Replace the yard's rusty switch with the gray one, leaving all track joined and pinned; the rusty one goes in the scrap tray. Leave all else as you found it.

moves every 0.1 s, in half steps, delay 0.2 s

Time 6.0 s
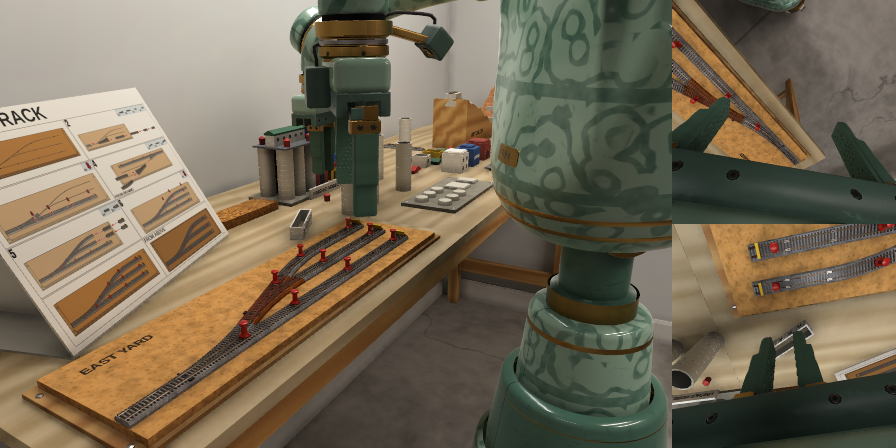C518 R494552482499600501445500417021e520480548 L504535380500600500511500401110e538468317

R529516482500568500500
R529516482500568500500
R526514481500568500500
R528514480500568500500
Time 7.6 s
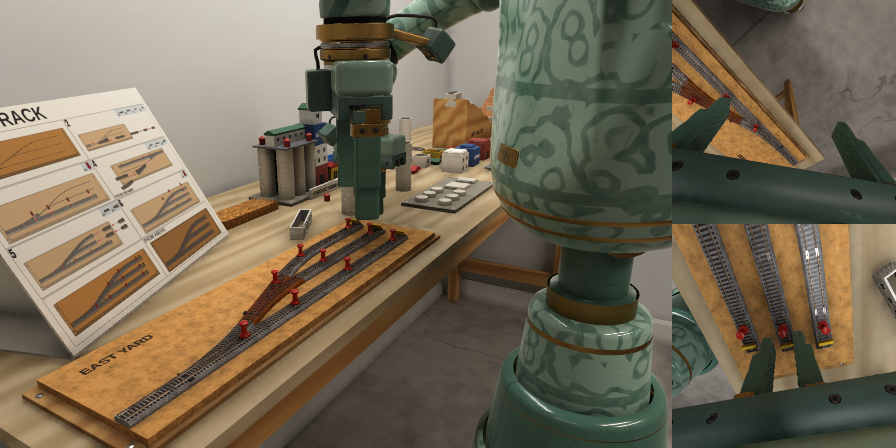C518 R512567469500600500416500555021e522503540 L504536380500600499511499401110e538468317

hold
R500516500
R499532499500498503500
R500534497
R500526500
R501516501
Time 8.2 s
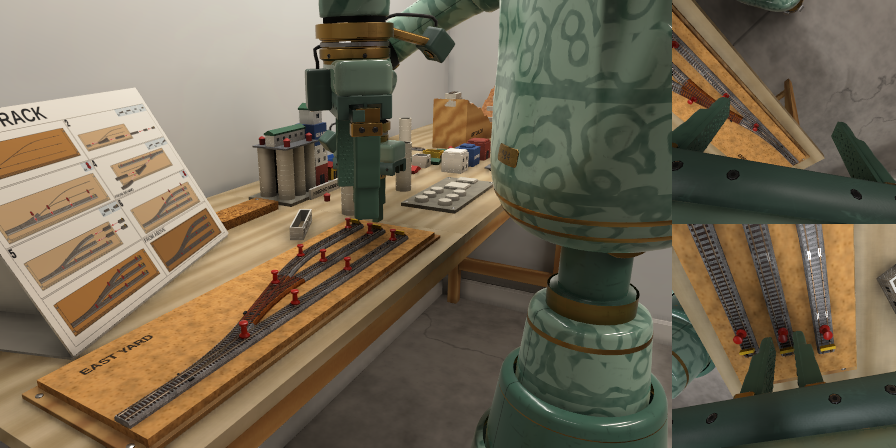C518 R512571468499600500416499554021e523504539 L504536380500600499511499401110e538468317

R501506501500500500480
hold
hold
hold
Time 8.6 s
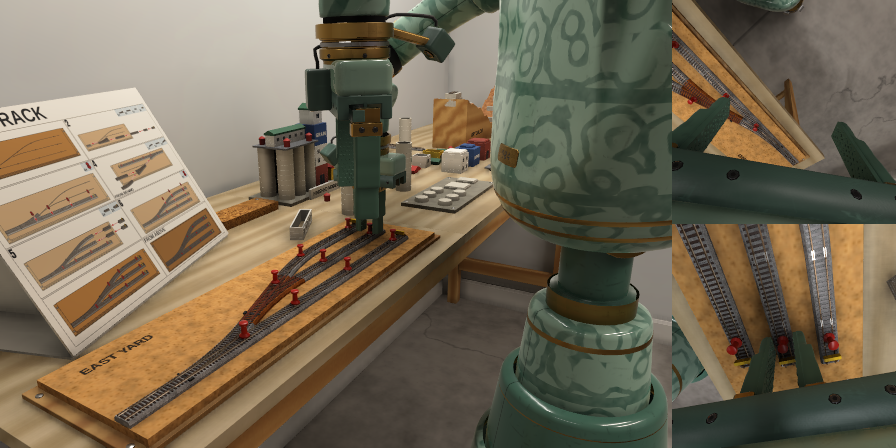C518 R512575469499600500416499554016e524506539 L504536380500600499511499401110e538468317

R501498499
R501488499
R501476499
R500458500
R497442503500502500500
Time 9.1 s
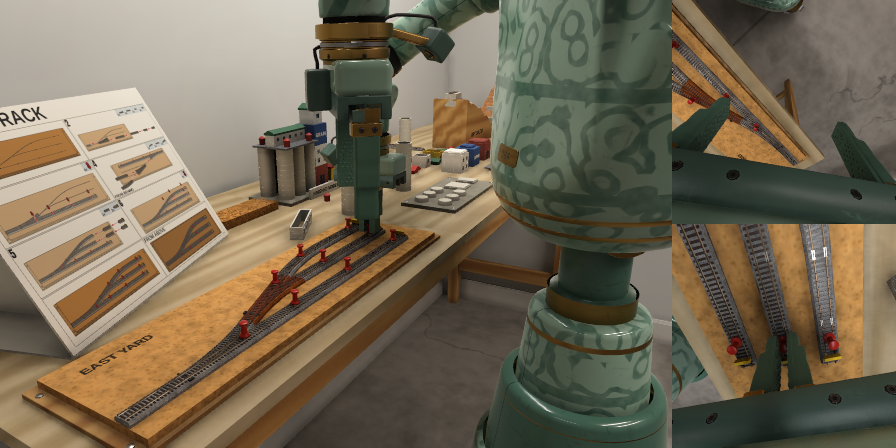C518 R512575469499600500416499554009e524506539 L504536380500600499511499401110e538468317

R479442516500516500500
R458446528499532499500
R439460542499546499500
R427478550500556500500
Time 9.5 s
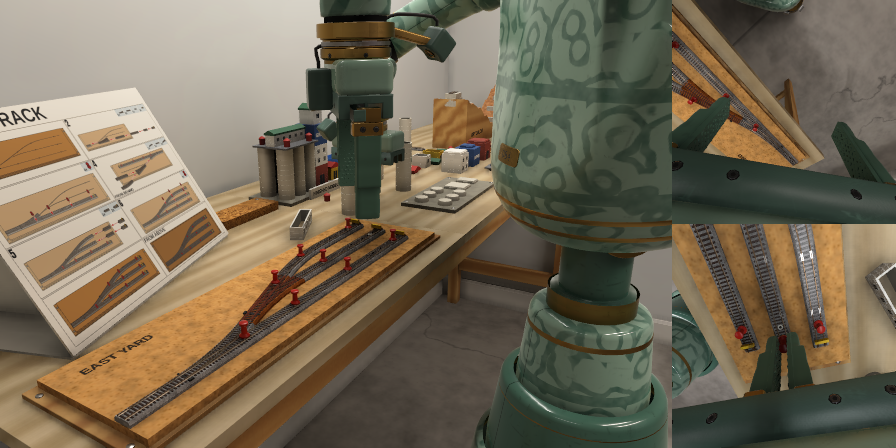C518 R510564470498600500419499558009e522501541 L504536380500600499511499401110e538468317

R422488554500560500500
R418496556501562499500
R417500557501564501500
R417500557501564501500
